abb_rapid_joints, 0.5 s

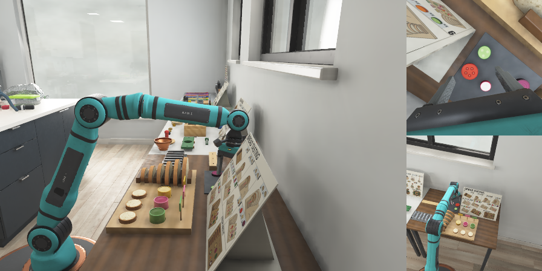R joints 20 20 78 -8 88 -47, 776 -287 67, -15 -9 -98, -48 88 0, 92. Base. Camera 318 -1196 520, 34 90 -27, 94 -35 1
MoveAbsJ [19.6,19.7,78.4,-7.7,88.4,-47.5], vmax, fine, tool0;
g_MoveTo 91.8;
Set_base [0.0,0.0,0.0];

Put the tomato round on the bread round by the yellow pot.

MoveAbsJ [19.6,19.9,81.2,-7.7,85.3,-47.0], vmax, fine, tool0;
